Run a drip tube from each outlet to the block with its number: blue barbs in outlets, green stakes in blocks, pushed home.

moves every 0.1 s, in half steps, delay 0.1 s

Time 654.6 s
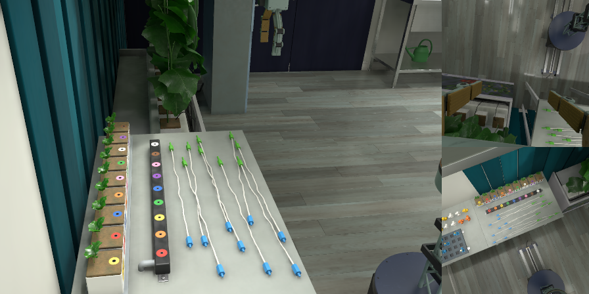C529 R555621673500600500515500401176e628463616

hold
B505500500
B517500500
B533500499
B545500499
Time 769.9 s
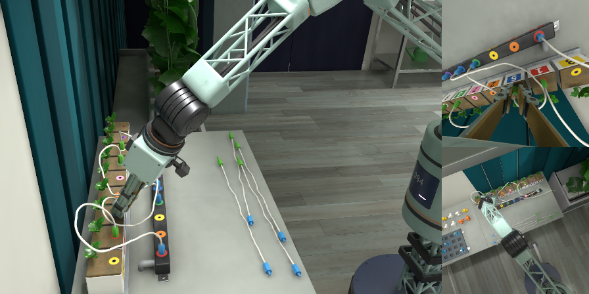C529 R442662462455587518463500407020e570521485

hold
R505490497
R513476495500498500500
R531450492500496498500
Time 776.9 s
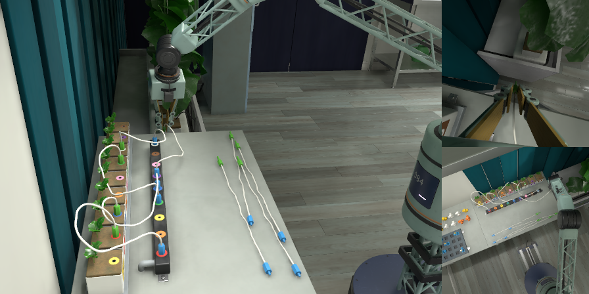C529 R452678618491596526598503522014e556531573

R492416459476550494500
R485426458470556495500
R481426449469558500500
R474422436468558506500
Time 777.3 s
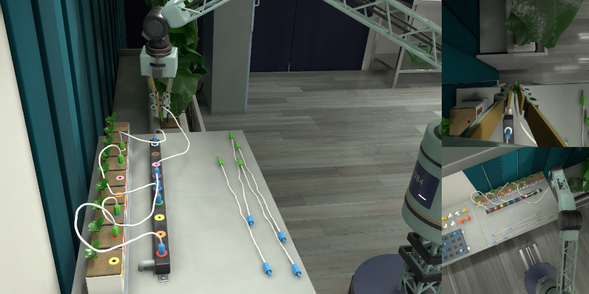C529 R449660609500599512599502486014e556531574

R468426423469560508500
R460436413470558512500
R451450405470558514500
R446472398473558517500
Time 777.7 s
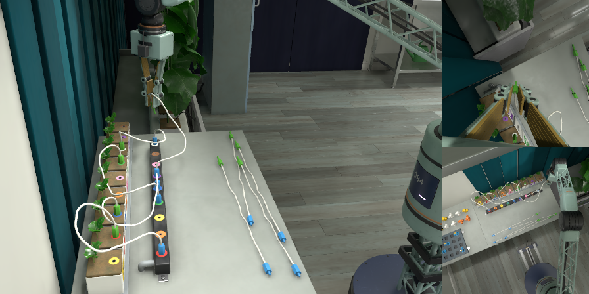C529 R444647595496600496587502451014e558529573

R442492399474558521500
R439516404479556524500
R440530416483550523500
R453536444489532515500
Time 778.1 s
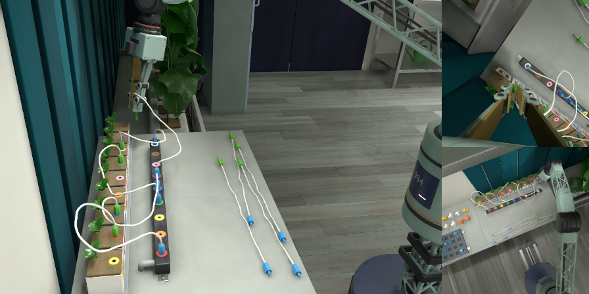C529 R430645573477596485556500417014e559523565

R472530470494512510500
R484518487
hold
R498504500
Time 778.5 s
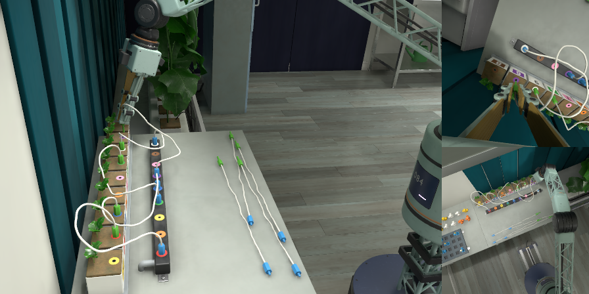C529 R425651567470594484548501412014e558525563

hold
hold
hold
hold
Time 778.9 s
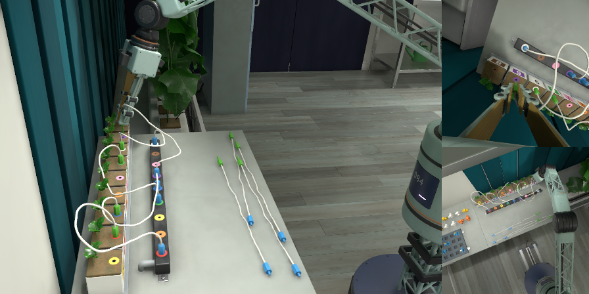C529 R425651567470594484548500412014e557525563

hold
R500508500500502498500
R500516500499502496500
R500522498499500496500
R500518498
R500524500
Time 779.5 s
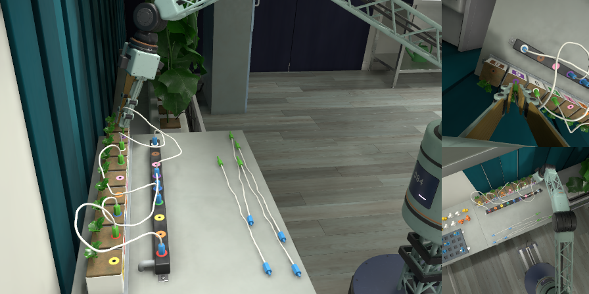C529 R425654567472595484547499412014e556528563

R500534500
R500550500
R500564500504500499500
R502568501
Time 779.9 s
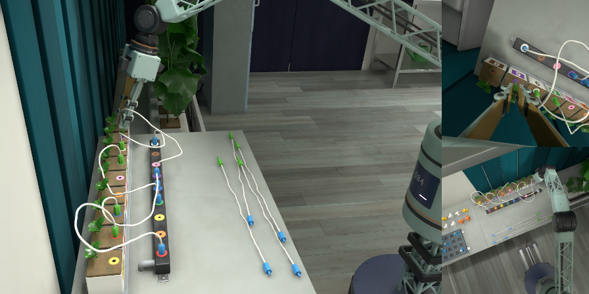C529 R424655566470594483547499412014e556528563

R509558502
R509558502501500489500
R509556502
R509548502
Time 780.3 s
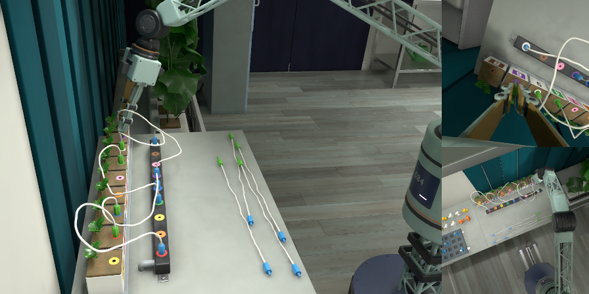C529 R423657566469594484547501412013e555529563

R509540504501500496500
R509538504
hold
hold
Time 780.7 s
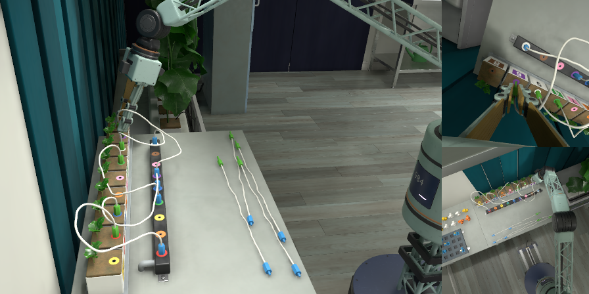C529 R424657566468593483547501412013e556528563

R504518501501500498500
R502498500497500503500
R502490501494500508500
R502484501493500512500
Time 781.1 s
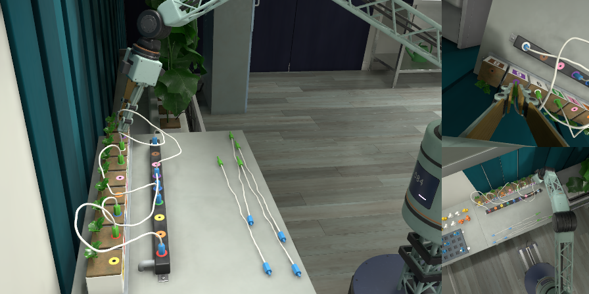C529 R424657566466592483547501412013e558526564

R504486501490500517500
R507492504490500517500
R505496505492498510500
hold
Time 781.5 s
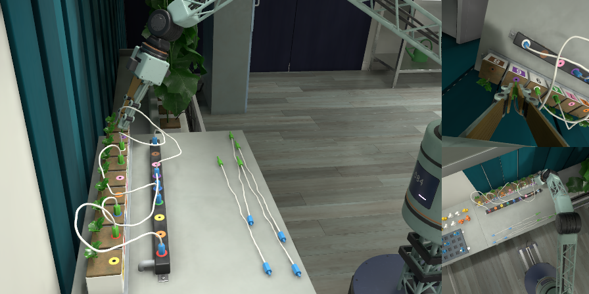C529 R425654567456587477547501412013e561520567

hold
hold
hold
R500508500499502502500
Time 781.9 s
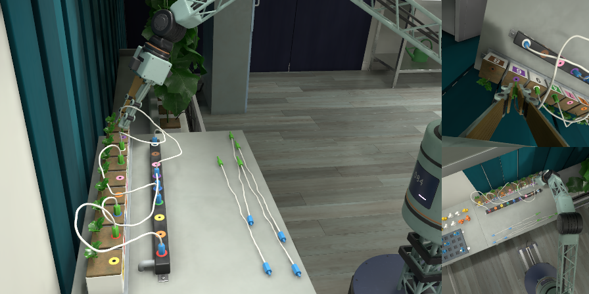C529 R425654567456587476548500412013e561520567

R500516500
R500520500
R502520500
R502526500
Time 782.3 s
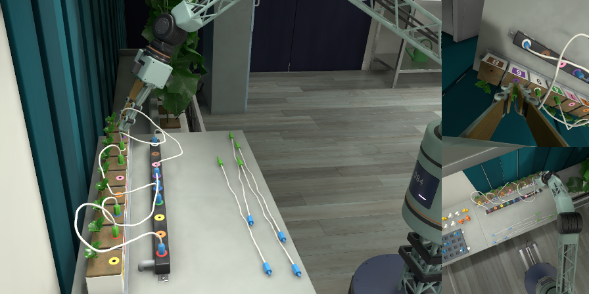C529 R425658567455586476547500412013e560521568

R500532500
R500530500
R500522500
R500522498
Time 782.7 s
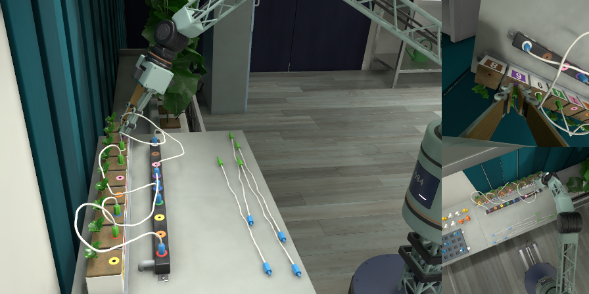C529 R425662567454585475547499412013e560523569

R500522498503500495500
R500518498
R500514498
R500508498501500498500
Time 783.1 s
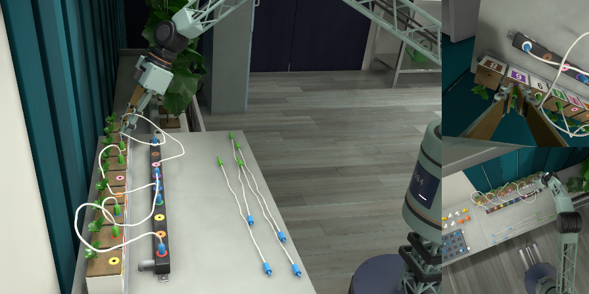C529 R425662567455586476547500412013e559524568

R500504498
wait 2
R500504498502500500510
R500504498502500500509
hold
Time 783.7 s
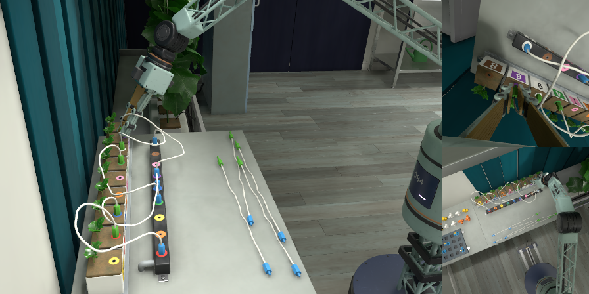C529 R425662567454586476547500412019e559523568

hold
R503492503
R512478507500500498500
R515472509
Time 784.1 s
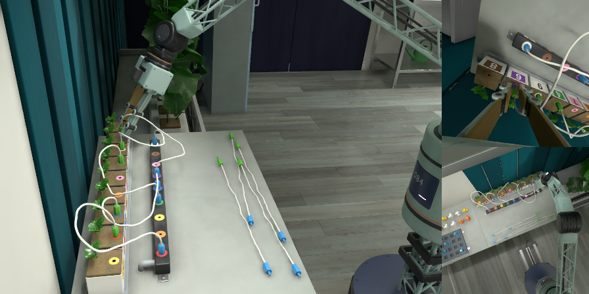C529 R426661567455586476547500412022e560522568

R510482506
hold
hold
R500502498502500500478
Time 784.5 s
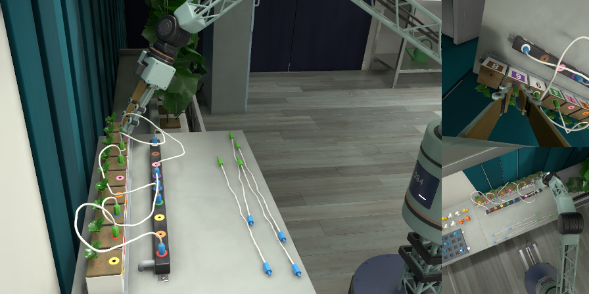C529 R427658568456586476547500412022e561520568

hold
hold
hold
hold
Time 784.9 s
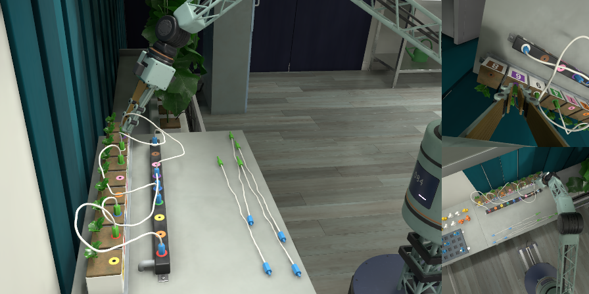C529 R427659568456587477547500412013e561520568

hold
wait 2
R500514502500500498500
R500528502
R500536500501500496500
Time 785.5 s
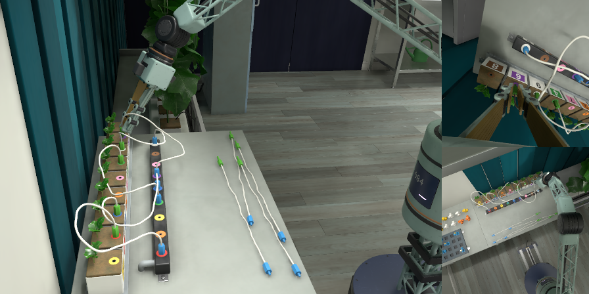C529 R427659568456587476547500412013e561521568

R502532500503500495500
hold
R502520500
R502512500501500498500
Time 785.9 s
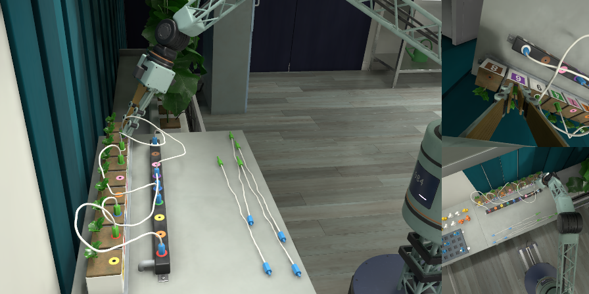C529 R427661568456587476547500412013e560522568

R502504500500500500500
R500502500
hold
hold
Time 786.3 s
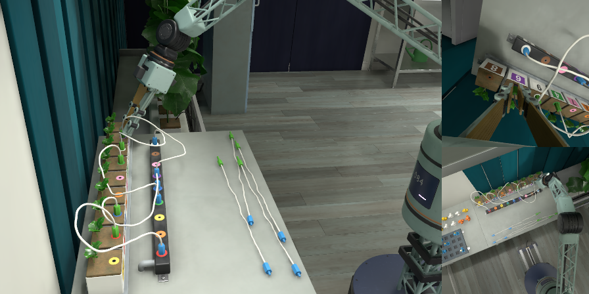C529 R427661568456587476547500412013e560522568

R502502500500500500511
hold
hold
hold
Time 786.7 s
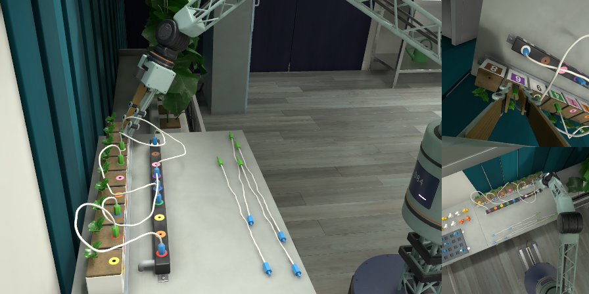C529 R427662568456587476547500412024e560522569

R505488503
R515468509502498500500
R534438514503494495500
R554412517509486485500
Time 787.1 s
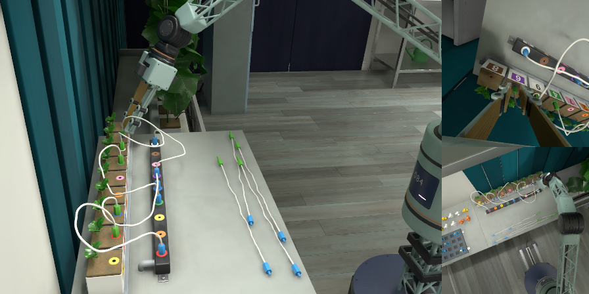C529 R429657569456587477548500412024e562520569

R573402513513480478500
R593408499516476473500
R604442480519474470500
R611486456523472469500
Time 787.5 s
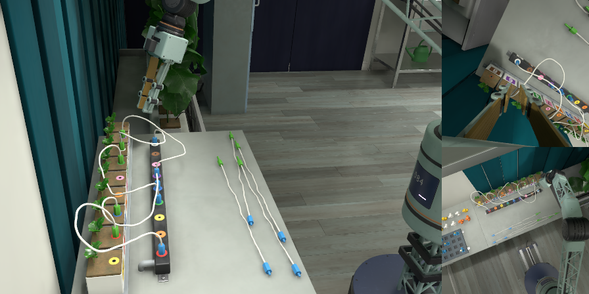C529 R449638569473594481562501421024e573502565

R609526440529468466500
R598546440534464463500
R588550447540460461500
R577550454544458462500
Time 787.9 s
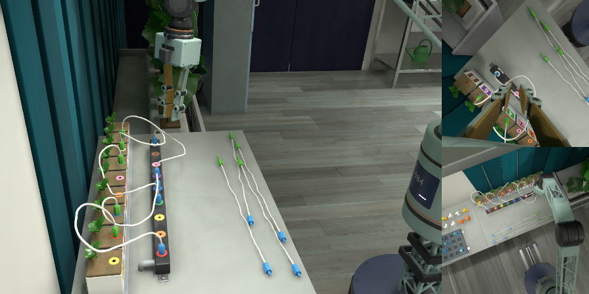C529 R469645558497600499579502439024e573500550

R572548457548458467500
R568548458548458471500
R568548458552458477500
R566546459553460481500
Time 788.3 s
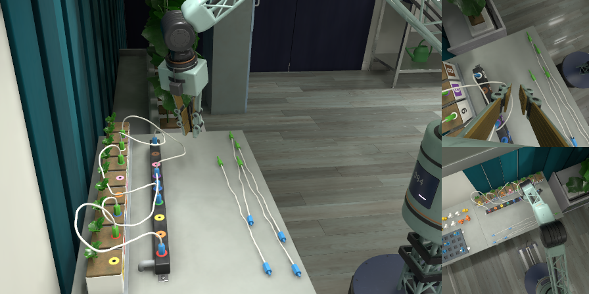C529 R484655549511594532594501466024e570505530

R567546456554460484500
R566546459555460488500
R568546458556458492500
R565546457555458497500
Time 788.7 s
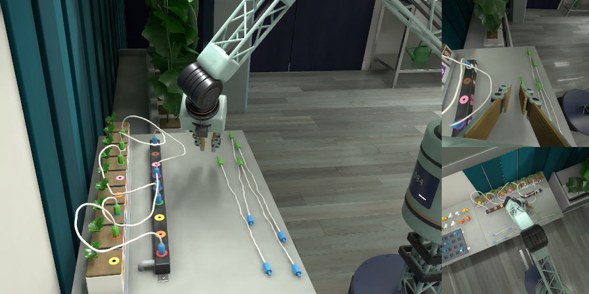C529 R496663542505578562600500491024e569509512

R562548466550462502500
R554556478544466503500
R539550490532476502500
R516534500515488500500
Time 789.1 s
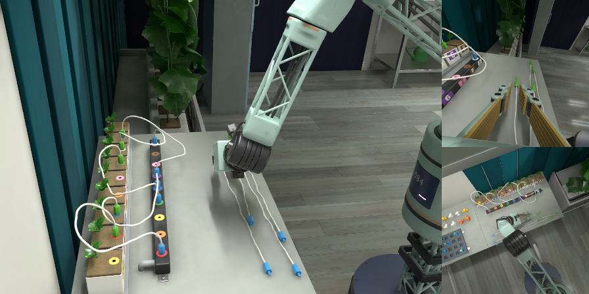C529 R509674536483551584598500520024e569523484

R504516507504498499500
hold
R500502500
hold
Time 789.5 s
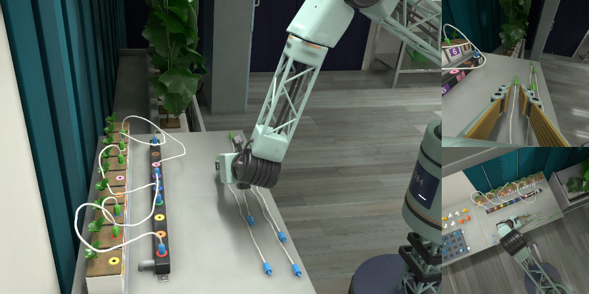C529 R510676536482550585598500521024e567525483

hold
R493502531
R488504559
R486514576
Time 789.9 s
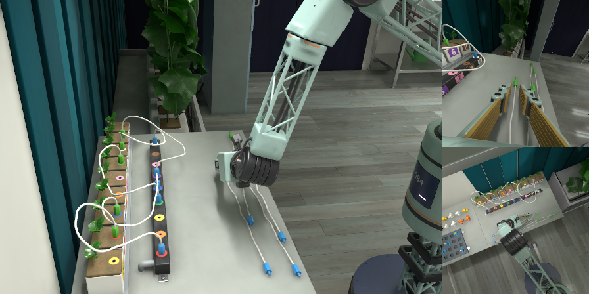C529 R508677543482550585598500521024e566525488

R487522563
R492530541
R495528522
R499518504
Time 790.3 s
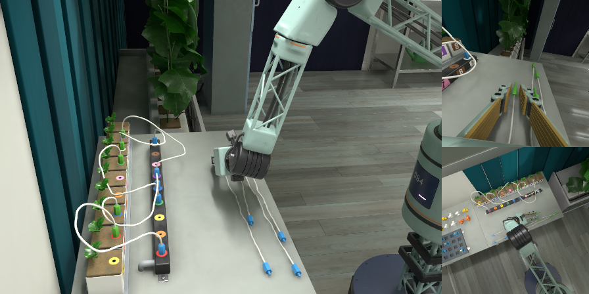C529 R507682552483550585598500520024e561529494

hold
hold
R500500500500500500476
hold
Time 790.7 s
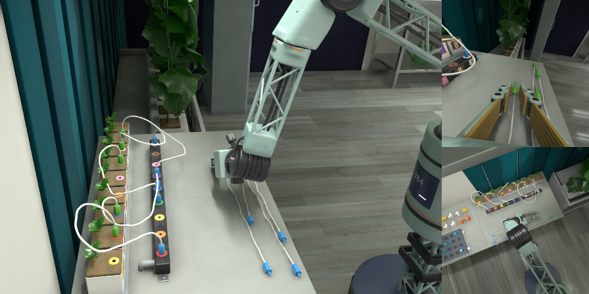C529 R507683552482550585598500521024e561530494

hold
hold
hold
hold
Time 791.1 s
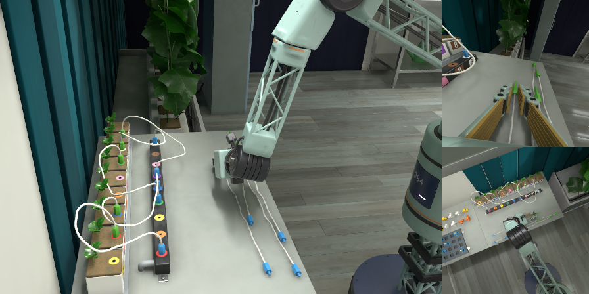C529 R507683552482550585598500521015e561530494

hold
hold
R500488498496500501500
R494476493492504500500
R483460482478512495500
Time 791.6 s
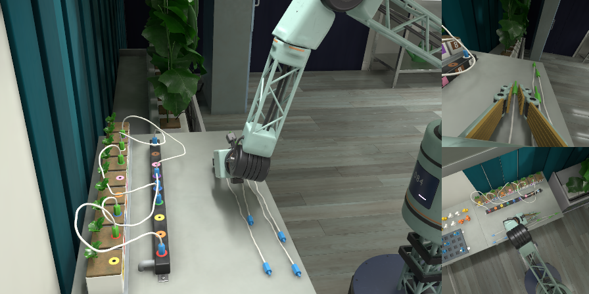C529 R506682552482550585598500521015e561529494

R469456469465522492500
R458454457453530493500
R448460449446532497500
R440462443442532500500
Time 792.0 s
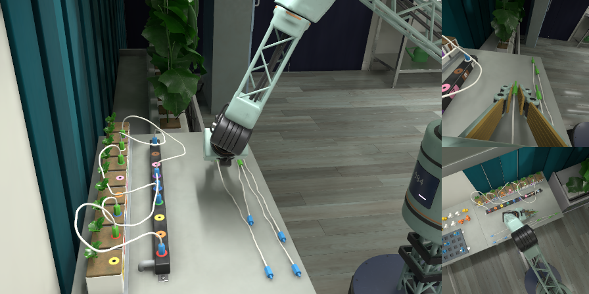C529 R500673545497570571600500504015e567514505

R437462439439532503500
R437462437438532507500
R437464437439534511500
R437464437440534515500
